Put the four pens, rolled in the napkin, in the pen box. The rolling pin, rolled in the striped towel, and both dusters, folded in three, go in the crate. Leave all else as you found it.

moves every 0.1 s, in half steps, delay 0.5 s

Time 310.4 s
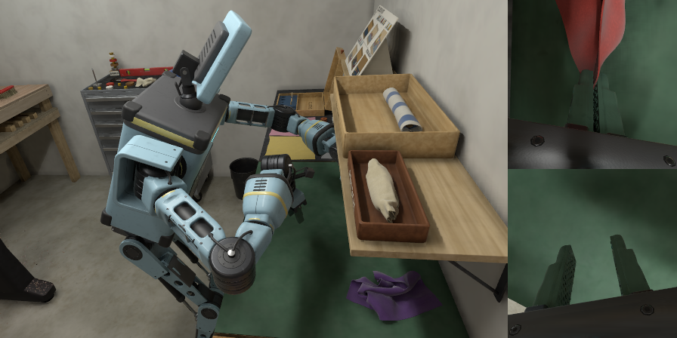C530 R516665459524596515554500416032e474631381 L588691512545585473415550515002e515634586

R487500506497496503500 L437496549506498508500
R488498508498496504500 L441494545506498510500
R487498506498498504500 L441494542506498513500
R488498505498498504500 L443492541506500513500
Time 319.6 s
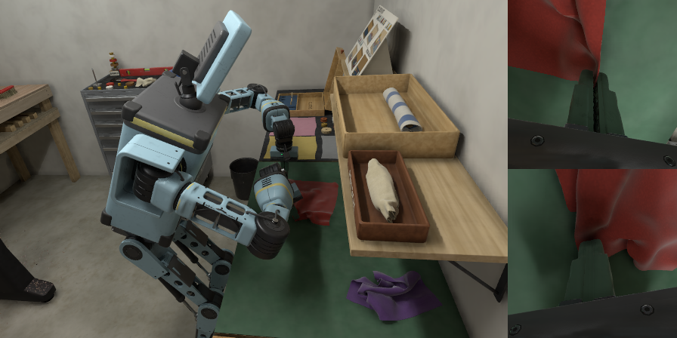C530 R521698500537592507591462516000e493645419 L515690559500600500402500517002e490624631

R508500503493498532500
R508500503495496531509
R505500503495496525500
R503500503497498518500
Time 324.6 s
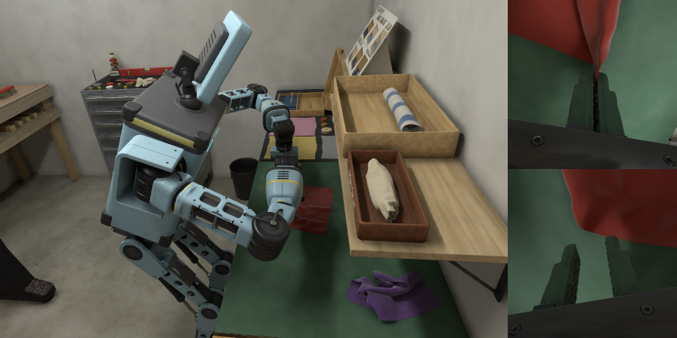C530 R511687489500600501600500498030e494640414 L515690559500600500402500517002e490624631

R495490507
hold
hold
hold
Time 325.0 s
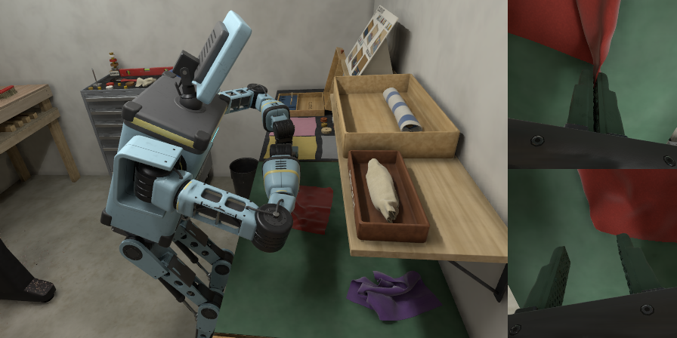C530 R508680494500600500600500493050e496636418 L515690559500600500402500517002e490624631

R506500495500502500495 L495508504500500500514
R512500492500506500490 L490514506500500500524
R519500489500508500500 L488516508
R524500488500508500495 L492508506
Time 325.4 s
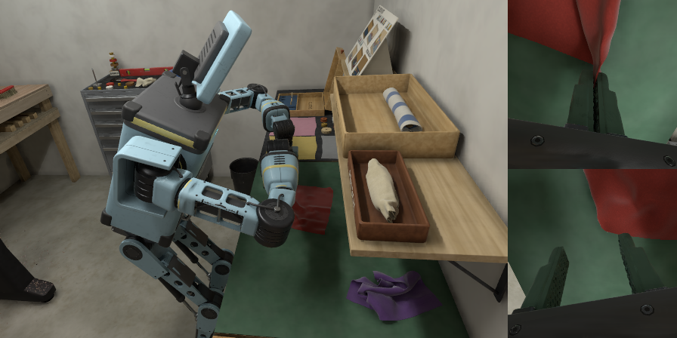C530 R507678495500600500600500491050e497635419 L515690559500600500402500517002e490624631

R525500486500508500500 L498488504
R525500486500508500500 L506468500
R525502486500506497500 L512458498
R526504488498506494500 L516460497
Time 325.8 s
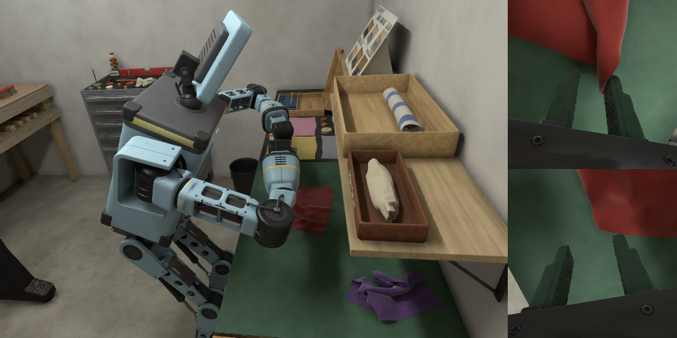C530 R509678493500600500599500488040e496635418 L514692560500600500402500517026e488625631

R529508488499504493500 L522476492500502497500
R531510490499504493496 L531492487499502493500
R532512488499504493500 L543504479498504491500
R534514487499504493497 L555506472497504490500
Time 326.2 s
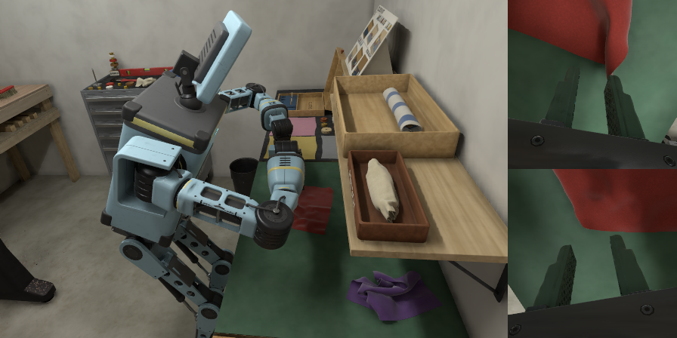C530 R514678490501600500598499482035e496634416 L514687561500600500402500517026e488623632

R534516487499504493500 L562506465498504488500e535504465
R532516488499504493500 L567506461500506487500e539502462
R531516487499504493500 L570506459500506487500
R529516488499504493497 L568508460497506487500
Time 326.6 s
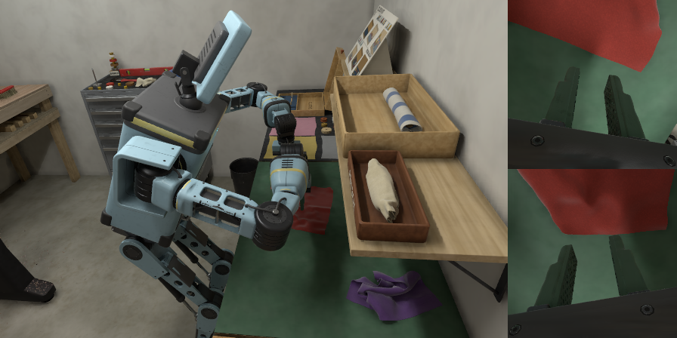C530 R521680488506600499598494479031e496634415 L521684558504600500402504519026e491623630

R526514491499504493500 L564508461497506487500
R522512492499504493500 L557506465498504488500
R517510496499504493500 L548504473498504488500
R513508497500504494500 L537504479498504488500
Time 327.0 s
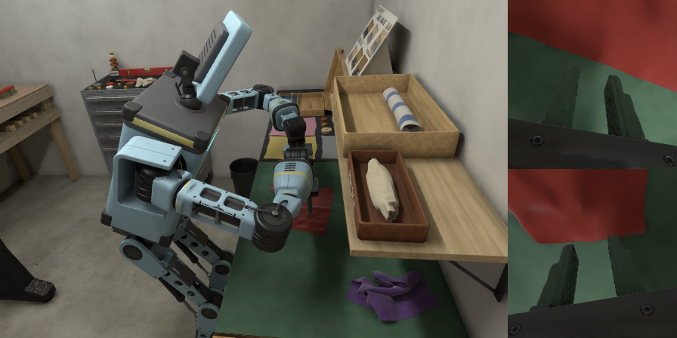C530 R528683485511599498597489476030e495635414 L535686550512599499403512523026e499624622

R507504499 L519504489
R502502499499500498500
L500500500
hold
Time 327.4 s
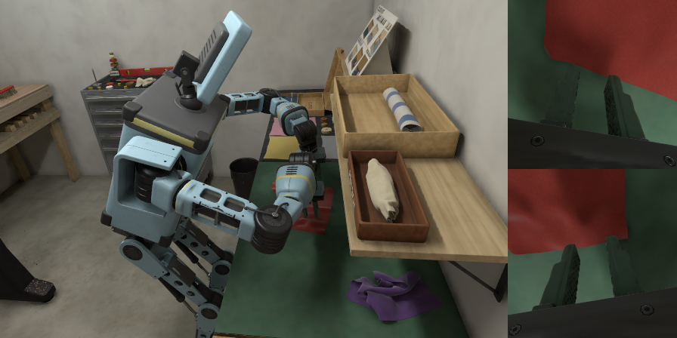C530 R533686484516599497595484473027e495636414 L549688543521598496406522526026e505626614

R502500499501500502500 L503500500
R507508496501500507500 L510506497502500509500
R516516494502500512497 L516514491504500517500
R520524493503500516500 L521522490504500523500
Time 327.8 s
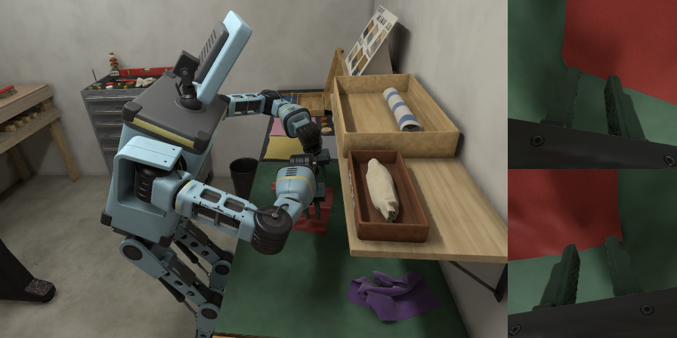C530 R534687484517598497595482473027e495636414 L550688542523597496407523527026e505627613

R522528492504500517500 L523526491504500523497
R518528493503500516500 L520528493504500520500
R513528494502500512500 L513528494504500517500e516504463
R506528498502500506500 L506528498502500512500
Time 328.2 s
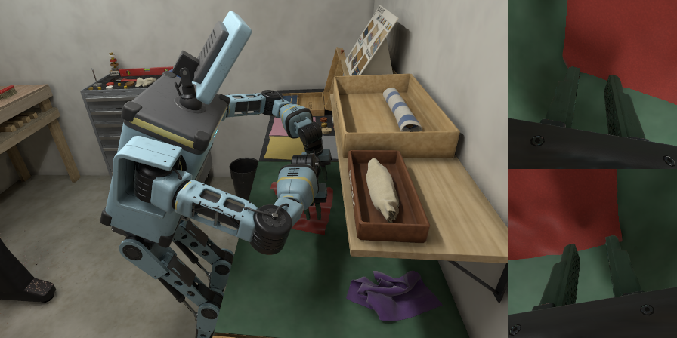C530 R536689483511599498596489473024e495637414 L552690541515599498405515527026e507627610

R502526499 L502526499
R500524500500500500500 L498526501
R500518500 L500518500
R500510500 L502510499
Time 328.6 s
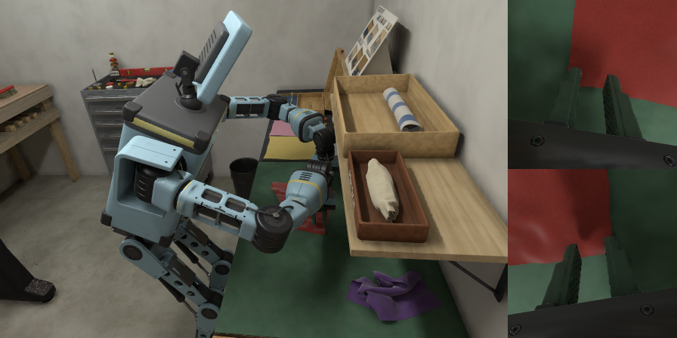C530 R539694481501600500596499473024e495639417 L556695539501600500404501527023e511629601

hold
hold
L500504500
R500506500500500500497 L500506500500500500497
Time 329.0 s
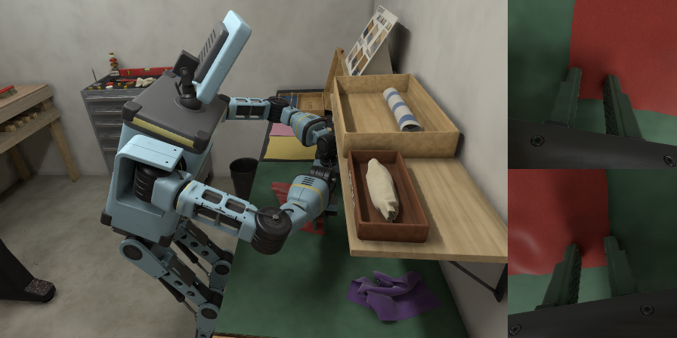C530 R540699481500600500596500473024e494641418 L556700539499600500404499527023e512631600

hold
R498506501500500500497
L498508501
R498506501500500500497 L498506501500500500497
R497506500
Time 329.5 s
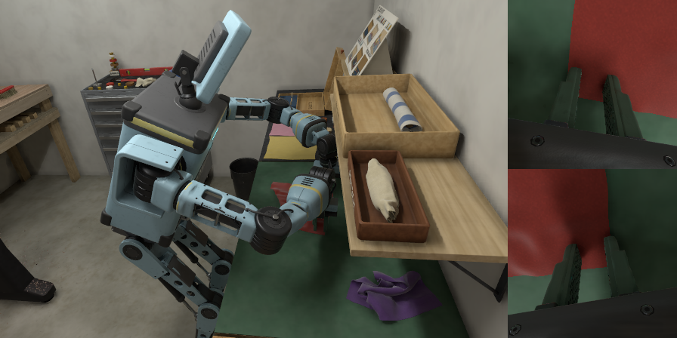C530 R540699481501600500596500473022e494641418 L556700539500600500404500527020e512631600

R496506501500500500497 L496508501501500502496
R494506502 L494508502
R493506501500500503493 L493508504500500500493
R491506502500500503493e500498497 L488508505500500500493
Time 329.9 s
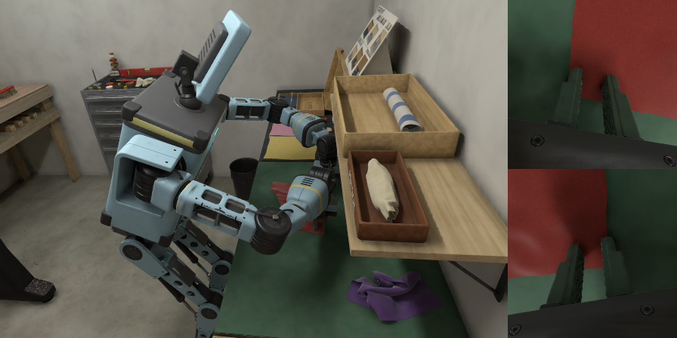C530 R539699481501600500596499473017e494641418 L556700539500600500404500527018e512631600

R491506502e500498497 L488508505
R491506502500500500495e499500496 L493508504500500503495
hold
hold
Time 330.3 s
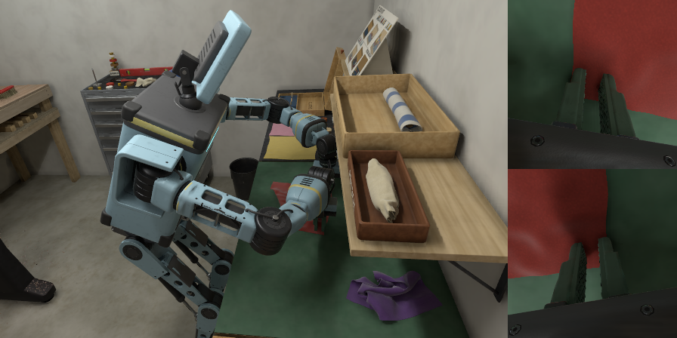C530 R538699482500600500596500473005e494641418 L556700539500600500404500527006e511631600

hold
R499494498 L497494503
R497484500500500500515 L497484503501500502515
R497484503 L497484503
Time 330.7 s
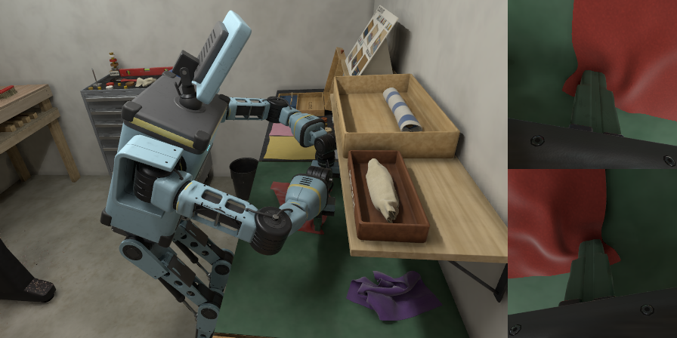C530 R537699482501600500596499473000e495640417 L554700540500600500404500527000e511631601

R493494504500500500524 L493492504502500499531
R488500502 L488500505500500497500
R487500503500500500517 L488500505499500498519
R487500503 L490502503
R490502503499500498500 L491502502
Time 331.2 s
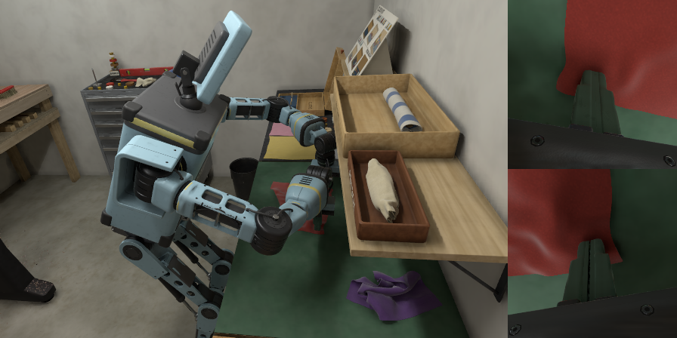C530 R537697482501600500596499473014e495640417 L554698540499600500404500527006e511630602

R496508501 L494506502
R498512501 L498512501
R498514501 L500516500
R500514500 L499514498
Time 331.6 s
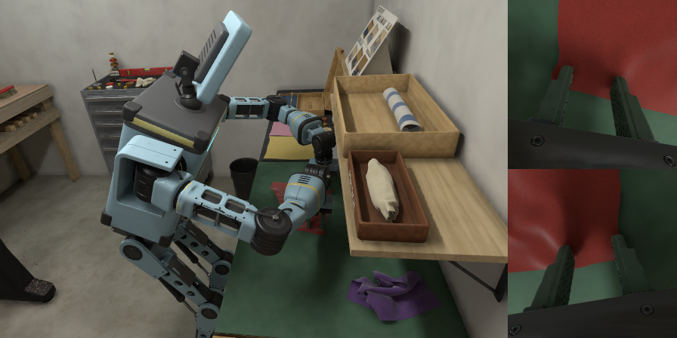C530 R535697483501600500596499473046e494640416 L552698541501600500404501527046e510630604

R500510500 L500508500
L500508500
hold
hold
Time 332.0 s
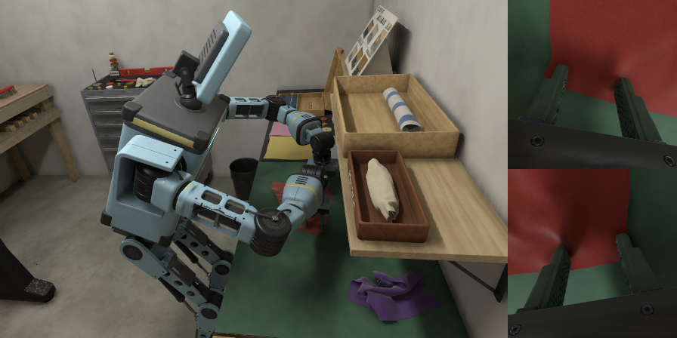C530 R534698483502600500596498473046e494641416 L551700541501600500404501527046e509631604

R500508500500500500494 L500506500499500498494
hold
L500508500500500500497
hold
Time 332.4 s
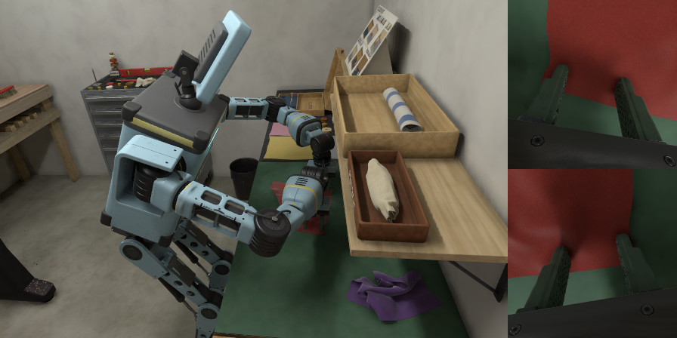C530 R534699483501600500596499473046e494641417 L551700541501600500404501527046e509631604

R502508499502500499494 L502508499500500500496
hold
R503508497499502498497 L501506502500500500497
hold
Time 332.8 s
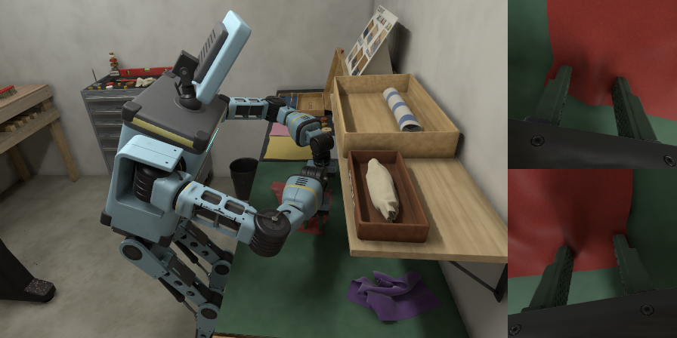C530 R533699483501600500596499473040e494641417 L551700541501600500404501527038e509631604

R503508497500500500495 L501508502500500500495
hold
hold
hold
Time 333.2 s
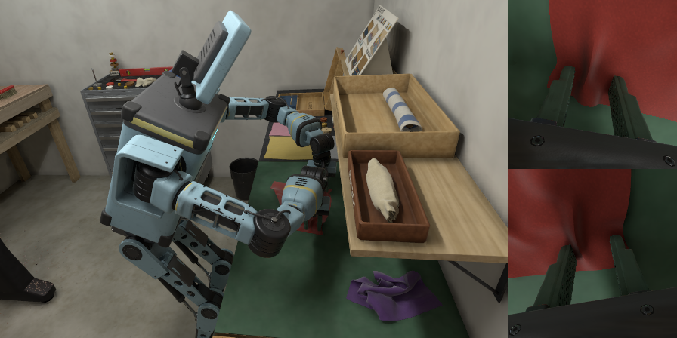C530 R533699483501600500596499473032e494641416 L551700541501600500404501527032e509631604

R502508499499500498493 L501506502500500500493
hold
hold
hold
R502508499500500500493 L501508502500500500494
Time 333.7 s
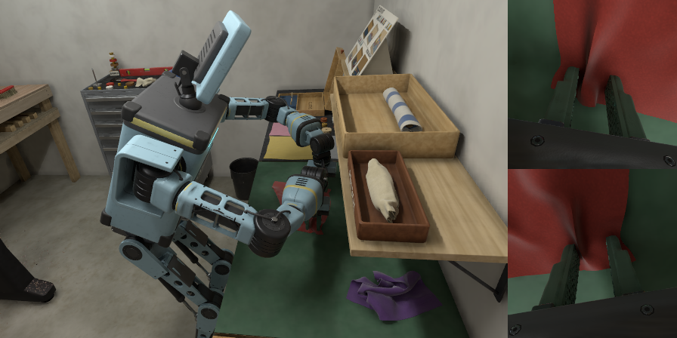C530 R533699483501600500596499473028e494641416 L551700541501600500404501527027e509631604

hold
L500506500500500500497
hold
R503508497500502500493 L501508502500500500494
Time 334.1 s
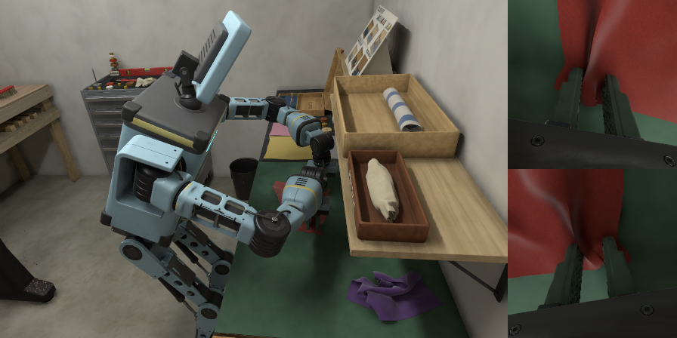C530 R533699483502600500596499473021e494641416 L551700541501600500404501527021e509631604

R503508497500502500493 L501506502500500500494
L501508502
hold
hold
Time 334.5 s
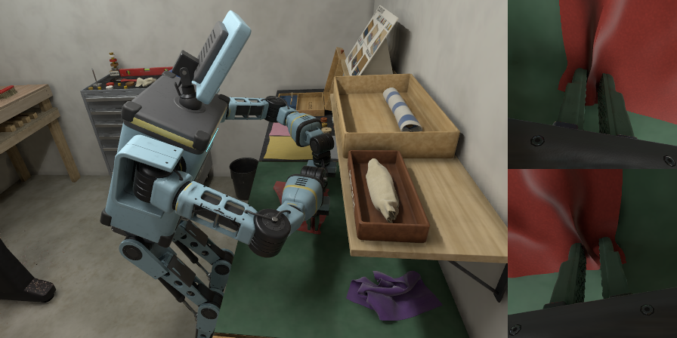C530 R533699483501600500596499473015e494641416 L551700541501600500404501527013e509631604

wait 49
R497498497499498498500 L496498501500500497500
R495488497499498496500 L491488502499498496500
R492476497498498494495 L487476500499498496495e496482514
R486468496498498494500 L480468498499498496500
R480466496499496496500 L475466498500496497500
